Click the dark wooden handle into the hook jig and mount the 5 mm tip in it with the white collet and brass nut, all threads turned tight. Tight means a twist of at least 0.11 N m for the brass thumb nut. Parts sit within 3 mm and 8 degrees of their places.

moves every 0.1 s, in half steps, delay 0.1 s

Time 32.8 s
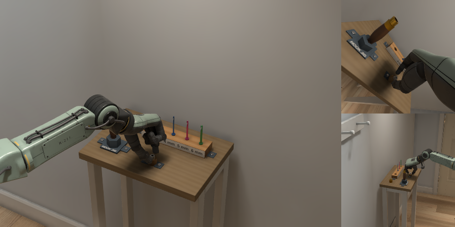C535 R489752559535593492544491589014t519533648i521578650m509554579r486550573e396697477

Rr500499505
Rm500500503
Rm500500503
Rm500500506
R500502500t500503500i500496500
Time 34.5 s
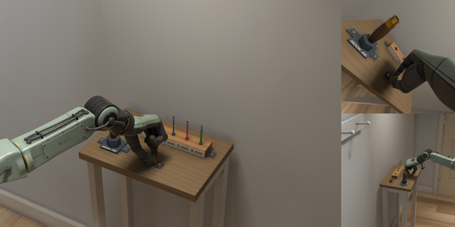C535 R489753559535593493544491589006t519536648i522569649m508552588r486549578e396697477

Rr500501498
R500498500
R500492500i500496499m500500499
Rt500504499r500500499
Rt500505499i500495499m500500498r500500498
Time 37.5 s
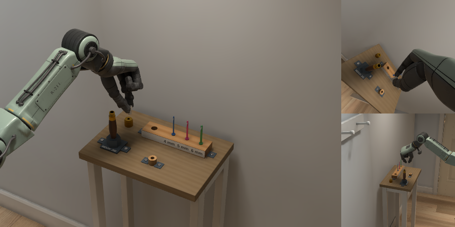C535 R469718574531594483534506594001t519540648i522566650m508554576r486551567e398692491

R453508535487490505500t503512497i502489496
R472514521t503510497i502491496
R488516509499498502500t502505498i501495498m500501499
R497510503
R500504500t501505499
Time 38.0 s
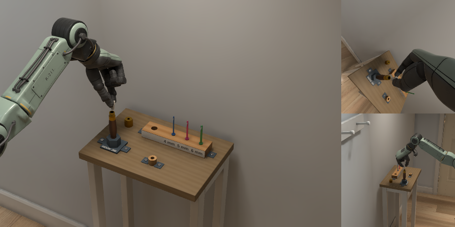C535 R461721580529593477528515595002t519539648i523566649m508554576r486551567e397691495

R500500500500500500500m500500501
R500500500
hold
hold
hold
R499506504495500505500
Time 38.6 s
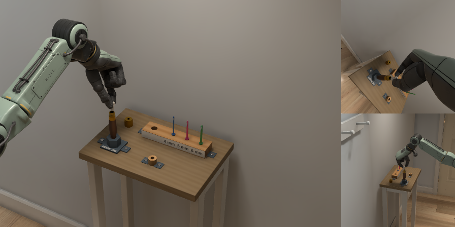C535 R460721580529593477528515595003t520539648i522566649m508554576r486551567e397691495

R498512509492502510500
R500512506494502508500
R502508501
R504502499
R502502500
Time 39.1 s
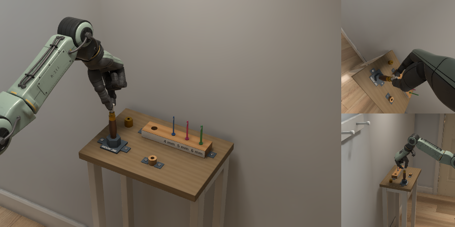C535 R460724581524593473528520594003t520539648i522566649m508554576r486551567e399689498

R502504501
R502506501504500499500
R501502498510500498500
R498500492517500496500t502507498
R496498493521500495500
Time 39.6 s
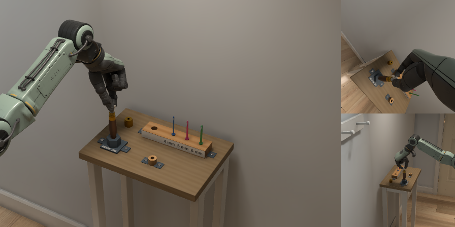C535 R461725581525594476528517595003t519539648i522566649m508554576r486551567e399690496

R494500491521500495500t502508498i501494498
R496502493519500493500t501506499
R496502493517500494500t501507498
R497500495510500498500
R500500498
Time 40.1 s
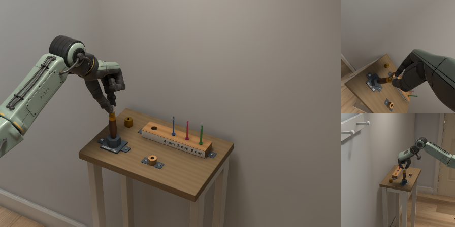C535 R460725580531595495528496596002t520539648i522566649m508554576r486551567e392696484

Rt501506499
R500502500500500500500
hold
R500504500
R500508500
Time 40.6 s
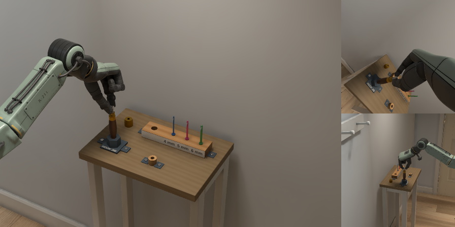C535 R460725580531595495528496596002t520539649i522566649m508554576r486551567e392696484

R500510500500504500500
R500508502500510500500
R500504502500520500500
R500502502500530500500
R501502504500534498500
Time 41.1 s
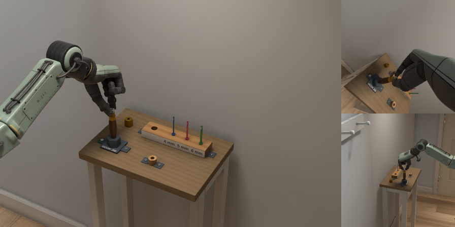C535 R460727580529595492539496592002t520539649i522566649m508554576r486551567e391696485

R503502503500536498500t501508498i501493498
R502502501500536500500t501510497i501491497
R503502503500536500500t501512497i501490497
R503502503500536500500t502514496i501489496
R502502501500532498500t503515495i502488495
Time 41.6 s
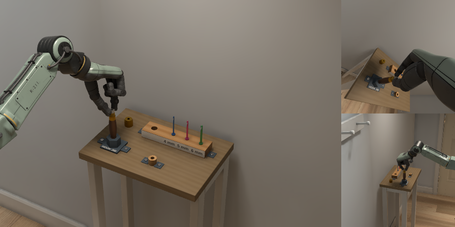C535 R460727580525595483566496575002t519539648i522565649m508554576r486551567e391694490

R502502501500520498500t503516495i502487495
hold
hold
Rt502511497i502491497
Rt501504499i501497499
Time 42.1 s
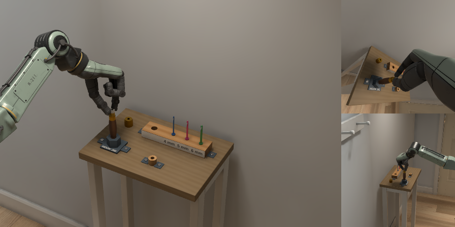C535 R460727580523595479577495564000t519540648i522564649m508554576r486551567e391693494

Rt500499500i500501500
hold
Ri499501500
Rt500500499
Rt500498500i499503500
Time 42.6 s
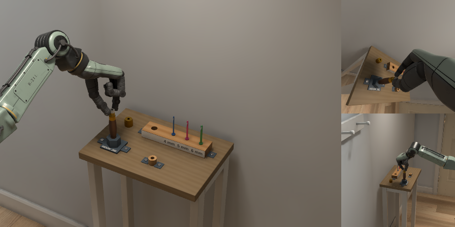C535 R461727580523595479577495564003t519538648i522566649m508554576r486551567e391693494

Rt500493500i498511500m500499503r500499504
R500492500t500489500i498517500m500499504r500499506
R502480500500500502500t500492500i498513500m500499508r500499506
R514466499501498504500t500498500i499506500m500500506r500499507
R532462498501494506500i500501501m500502505r500499506
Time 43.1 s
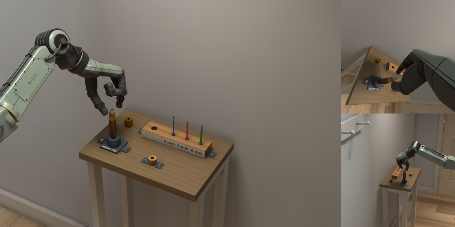C535 R461725580523595479577496564020t519528648i520581649m508553581r486550573e391693494

R564474498504486509500t500503501m500500503r500499505
R592492495509482512500m499500503
R604500494510480514500t500501500r500499501
R608500494510478514500m500500502
R608498495510478516500
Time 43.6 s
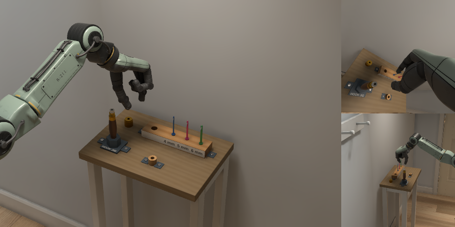C535 R480720579516598486568499574018t519530649i520582650m508553587r486549579e404688496

R606500496510478516500m500499502
R596504495511482512500
R583512496509484510500
R571524496506486509500
R555538498508490506500
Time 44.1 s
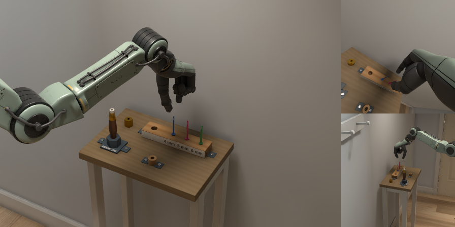C535 R506722579504600496552501585018t519530648i520582650m508552589r486548579e426676499

R536546497505492505500
R516538498
R504522501
R498512500
hold
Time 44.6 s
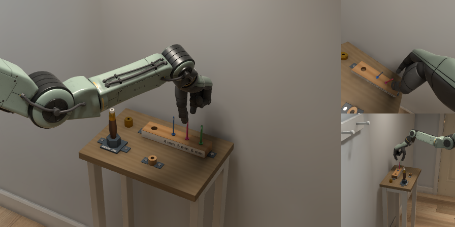C535 R515731578500600499547501588018t519530648i520582650m508552589r486548579e435668500

hold
hold
hold
hold
hold
R500512500t500503500i500496500
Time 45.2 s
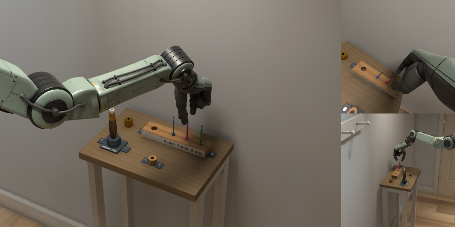C535 R515731578500600500547500588018t519530648i520582650m508552589r486548579e435668500

R498526500t500504500i500494500
R498534500t500504500i500494500
R498538500t500504500i501493500
R500536500t500504500i501494500
R500530500i501493500
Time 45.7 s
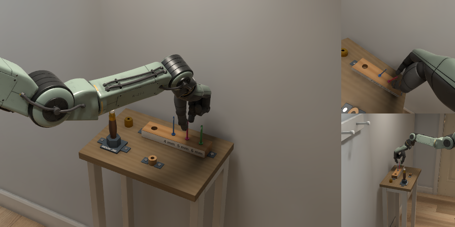C535 R515740578500600499547501588009t519535648i521574651m508552589r486548579e436667501

R500522500502500500500t500504500i501494500
R500516500t500504500i501494500
Rt500504500i501493500
Rt500504500
Rt500504500
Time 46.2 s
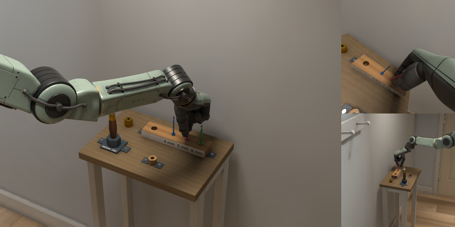C535 R515744578500600500547500588000t520541649i522566651m508552589r486548579e437666501

Rt499500500
Rt500503499i500495498m500500499r500500499
Rt501505498i501492497m500500496r500500496
Rt501506498
Rt501507498i501494498m500500496r500500496
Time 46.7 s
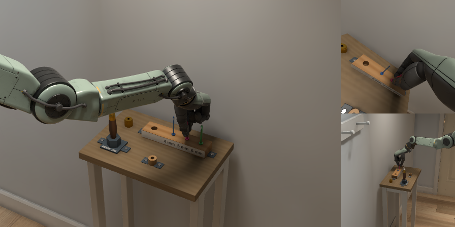C535 R515744578500600500547500588000t519542649i522562650m508552588r486548578e437666501

R500492500m500500496r500500497
R500486500m500500496r500500497
R498490500m500500496r500501497
hold
Rm500501497r500501498
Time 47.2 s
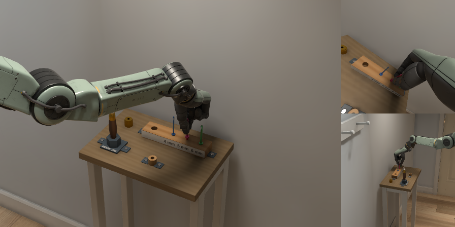C535 R515742578500600500547500588000t520543648i522562650m508552581r486549572e436667501

hold
Rr500501498
hold
hold
R500480500
R500458500
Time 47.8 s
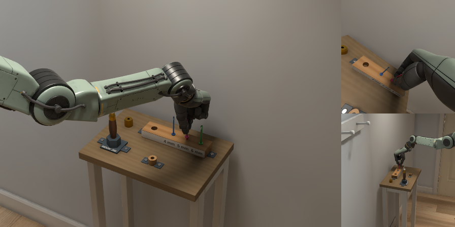C535 R515742578500600500547500588000t520543648i522562650m508553578r486550569e436667501

R500436500
R498418499
R489408499
R475410500
R453422502
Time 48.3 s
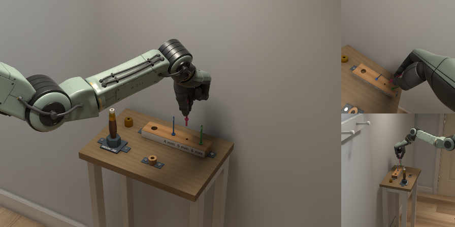C535 R514724578500600501547499588000t520543648i522562650m508553578r486550569e433670499

R432438501500500502500
R416460501
R405480499500500500500
R401492500502500500500
R399498501
